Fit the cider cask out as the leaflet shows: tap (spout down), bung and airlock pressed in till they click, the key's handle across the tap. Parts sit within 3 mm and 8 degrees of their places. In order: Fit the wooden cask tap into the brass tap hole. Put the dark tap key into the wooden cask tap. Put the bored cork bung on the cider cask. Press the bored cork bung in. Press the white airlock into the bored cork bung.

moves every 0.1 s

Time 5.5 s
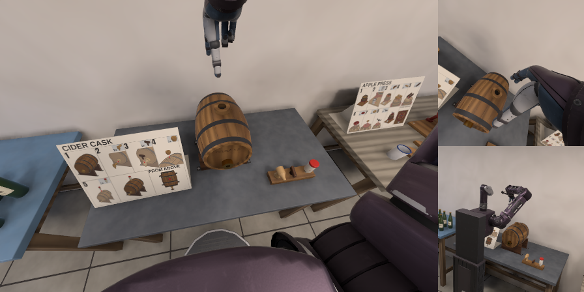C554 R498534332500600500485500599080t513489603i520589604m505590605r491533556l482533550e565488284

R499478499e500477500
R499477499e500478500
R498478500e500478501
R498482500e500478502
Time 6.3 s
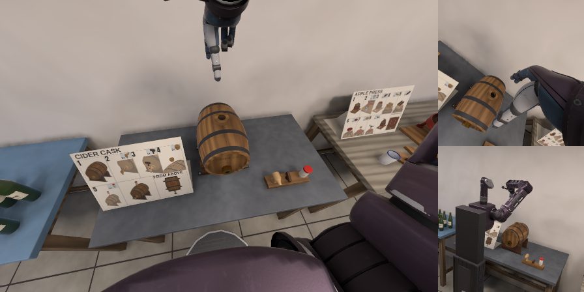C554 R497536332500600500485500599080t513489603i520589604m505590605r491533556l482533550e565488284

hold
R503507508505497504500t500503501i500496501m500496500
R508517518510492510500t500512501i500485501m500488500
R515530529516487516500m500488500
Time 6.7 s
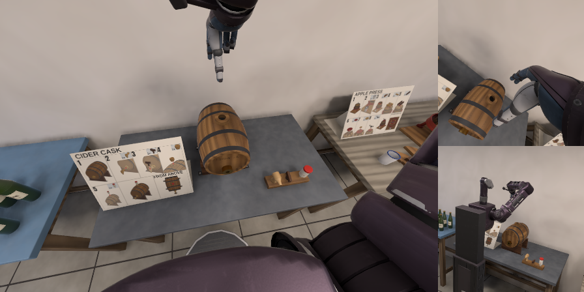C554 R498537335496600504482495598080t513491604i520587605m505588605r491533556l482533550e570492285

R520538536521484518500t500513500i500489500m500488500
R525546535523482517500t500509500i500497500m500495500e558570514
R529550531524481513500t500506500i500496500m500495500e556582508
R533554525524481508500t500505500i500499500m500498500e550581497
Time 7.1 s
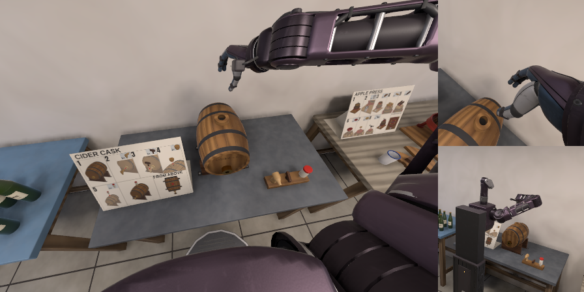C554 R507555350469590529464460584054t513507605i520573606m505574605r491533556l482533550e590516290

R535557518522482503500t501515499i500493500m500493499r500501498l501500498
R535558509519482499500t500506500i500498500m500497500r500500499l501500500
R535560504517482495500t500497500i500500499
R535559498514481493500i500502499r500500501l500500501
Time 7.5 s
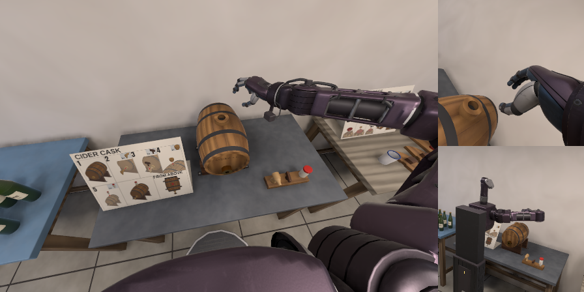C554 R519574356459581542448441562041t513516604i520568606m505570605r491534555l482533550e603542284

R536560494511481491500i500502500m500501500
R536559488507480490500
R535558484504480490500
R534556480502479490500
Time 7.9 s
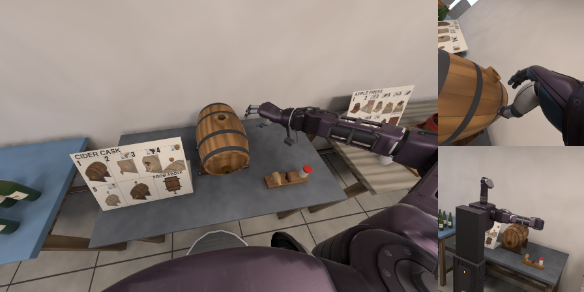C554 R535601353458581541425443535050t513508604i520571605m505571605r491534556l482533550e607554278

R533554478500479490500
R533552475497479490500
R534551472495479490500
R535548469492479490500
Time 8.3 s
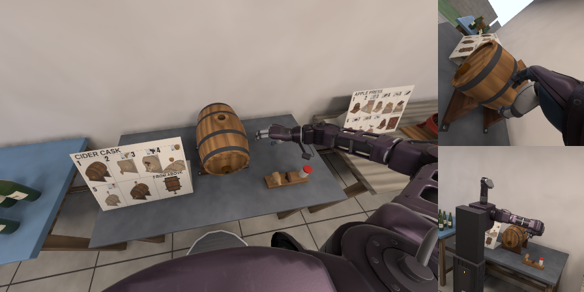C554 R549622343459587528412454512050t513508604i520571605m505571605r491534556l482533550e606559278

R535545467490479491500
R535543466488478491500
R533542467488479491500
R526539473490483493500
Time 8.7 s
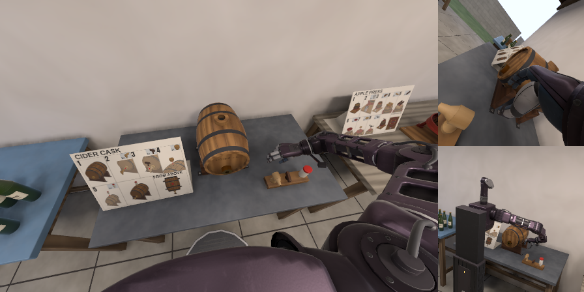C554 R564640329465593504407465491050t513508604i520571605m505571605r491534556l482533550e603564282

R517533481493489495500
R508523490496494497500
R502513496
R499506499
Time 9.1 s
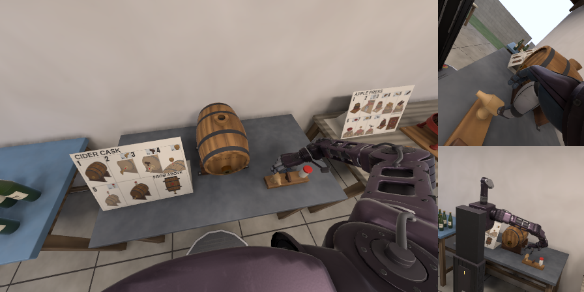C554 R569650323469595494407468483050t513508604i520571605m505571605r491534556l482533550e598570286

R498502500
hold
R499500500
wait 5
R498498499
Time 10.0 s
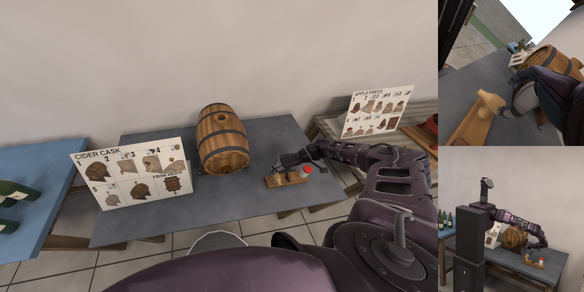C554 R569651323469595494407468483050t513508604i520571605m505571605r491534556l482533550e598571286

hold
hold
hold
R499508498
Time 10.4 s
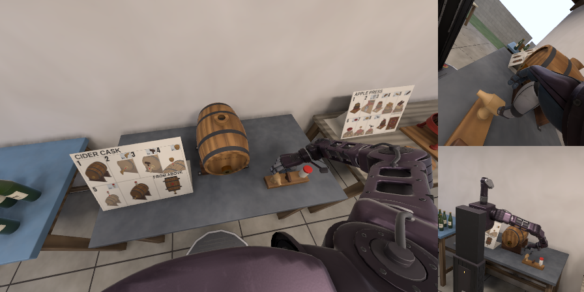C554 R568651323469595494407468483050t513508604i520571605m505571605r491534556l482533550e598571286

R499516497500500499500
R499521497
R499519498
R499514498
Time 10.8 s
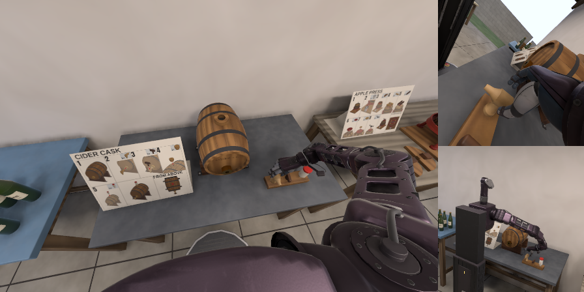C554 R569658323470595494406469483050t513508604i520571605m505571605r491534556l482533550e594576287

R499509499
hold
hold
hold
Rt500506500i500495500m500495500
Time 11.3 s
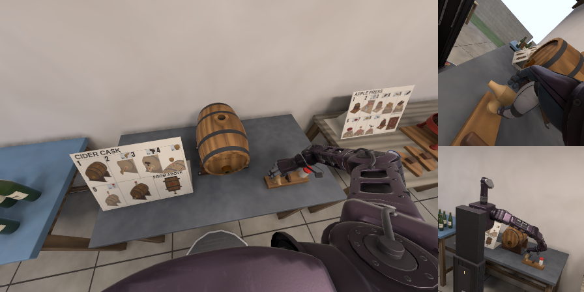C554 R568660323470595494406469483050t513508604i520571605m505571605r491534556l482533550e593578288

hold
Ri500495500m500495500
Rt500504500i500495500m500495500
Rt500504500i500495500m500495500
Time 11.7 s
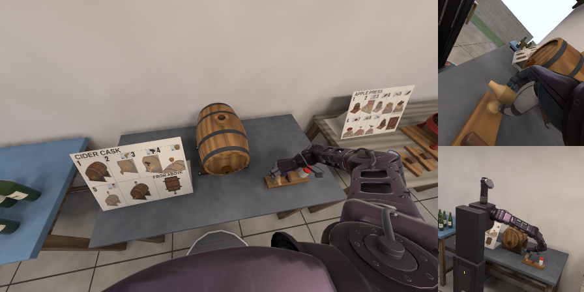C554 R569660323470595494406469483039t513514605i520565605m505565605r491534556l482533550e593578288

Rt500504500i500495500m500495500
Rt500504500i500495500m500495500
Rt500504500i500495500m500495500
Rt500499500i500495500m500495500
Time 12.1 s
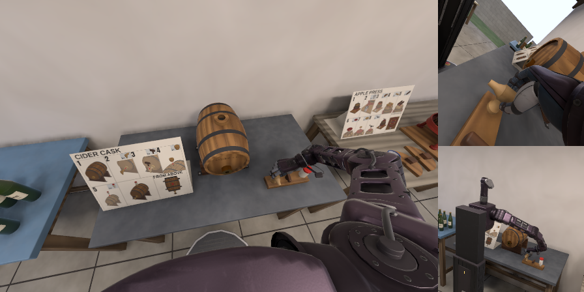C554 R569660323470595494406469483030t513517605i520560606m505560605r491534556l482533550e593578288

Rt500503499i500498499m500499499
Rt500511498i500496499m500497499r500500498l500500498
Rt501520495i499495498m500495497l501500498
R499498499t502520495i499493498m500493497r500500497
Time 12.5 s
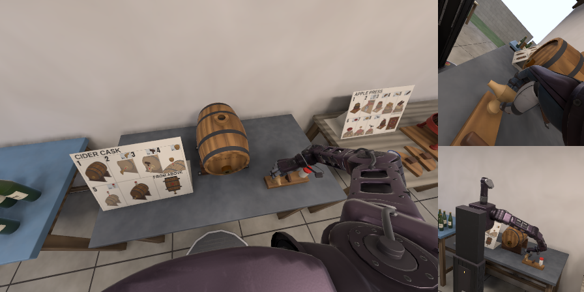C554 R569660323470595494406469483028t513517604i520558605m505559605r492534555l482533549e593578288

R499488499i499491498m500491497l501500498
R498477499501500500500i499490498r500500498
R496468498503500500500r500500498l500500498
R492466495506500501500r500500498l500500498
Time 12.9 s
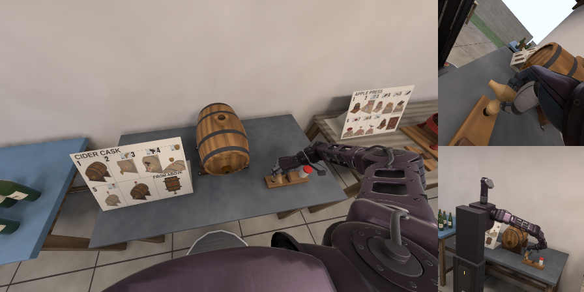C554 R568653322470595496406470483027t513519604i520558605m506559605r492534552l483533547e598571285

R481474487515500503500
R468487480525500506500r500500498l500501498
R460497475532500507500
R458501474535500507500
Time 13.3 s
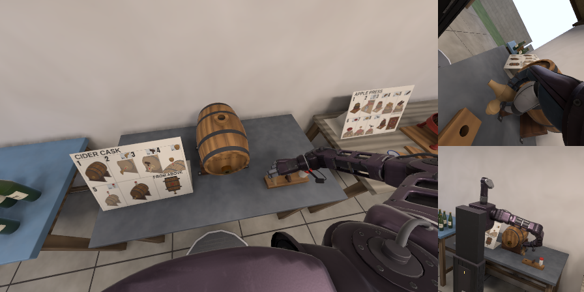C554 R557646317464591523408470474027t513519604i520558605m506558605r492533550l482534545e607564274

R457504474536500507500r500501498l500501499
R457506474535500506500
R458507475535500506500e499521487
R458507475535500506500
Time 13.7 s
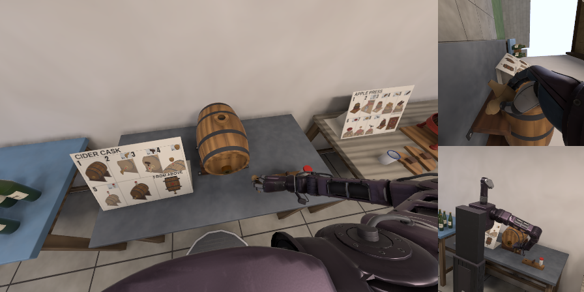C554 R541647309457566561411478461027t513519604i520558605m506558605r492534548l482534544e609569266

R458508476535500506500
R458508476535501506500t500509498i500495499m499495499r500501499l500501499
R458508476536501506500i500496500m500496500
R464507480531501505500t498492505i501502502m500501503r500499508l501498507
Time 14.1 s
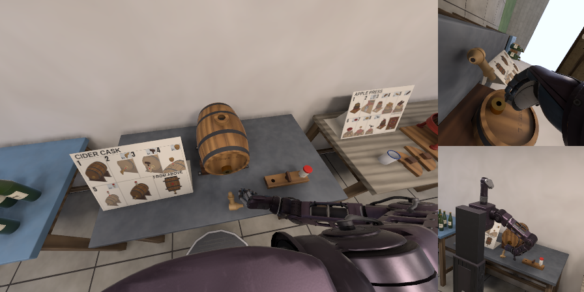C554 R524649300454527584412491454000t514537600i519548603m505548602r492535547l482535543e604585259

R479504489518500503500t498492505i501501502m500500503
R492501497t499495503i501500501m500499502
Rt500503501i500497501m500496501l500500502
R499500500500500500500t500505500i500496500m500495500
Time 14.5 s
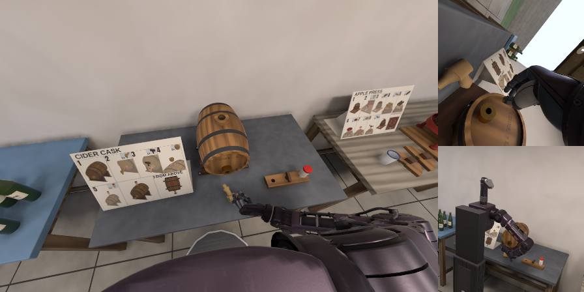C554 R519649298453512587412496453004t513531604i520548605m505547605r492534556l483533550e601592256

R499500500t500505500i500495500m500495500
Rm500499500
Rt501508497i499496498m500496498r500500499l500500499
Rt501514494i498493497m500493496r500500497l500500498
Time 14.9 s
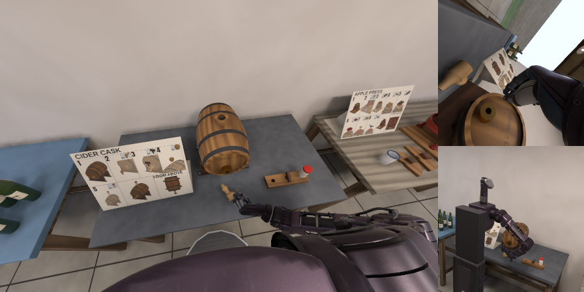C554 R519649298453512587412496453000t513536604i520544605m505544605r492534556l482533550e601592256

R498501501498499499500t501514494r500500498
R493503502494496496500t500502498i500502500m500503499
R487507505489493493500t500484501i501515501m501516501r500500501l500500501
R482511509483490488500t499475501i501519501m501522501r500500502
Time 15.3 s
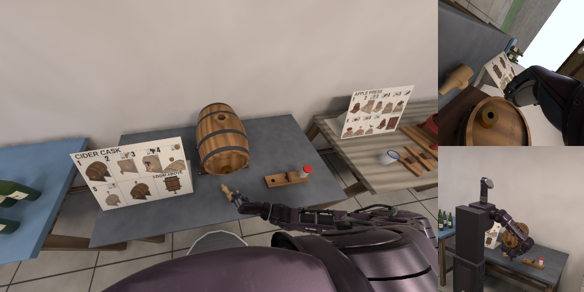C554 R517651298450521584414496450000t513536603i520547605m506547604r492534554l482533549e601591259

R479513512479490482500t499476501i500518500m499520501
R481514515479492477500i499512500l500500501
R484513517481496473500t500494500
R490511520485501470500
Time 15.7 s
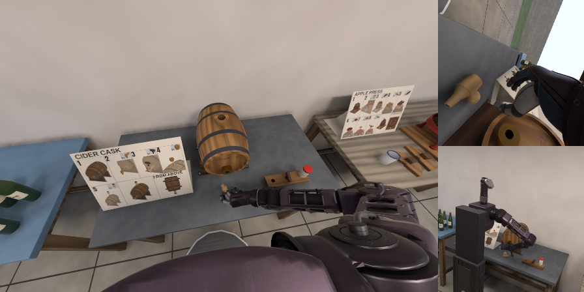C554 R510657302451551570419503441039t512513604i520565605m505566605r492534555l482533550e597588273

R495510519489505471500
R498513514493505478500
R500515508497504486500
R500513504
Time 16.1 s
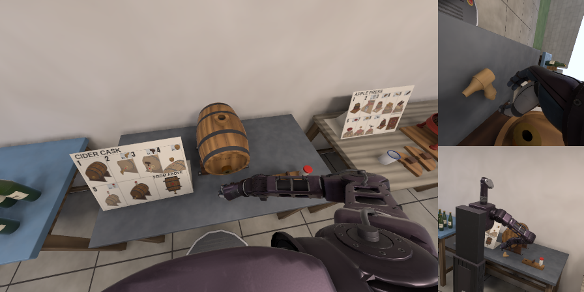C554 R510663309477574564420523444042t512512604i520567606m505567605r492534556l482533550e591590280

R500508501
R499504500
R499502499
hold
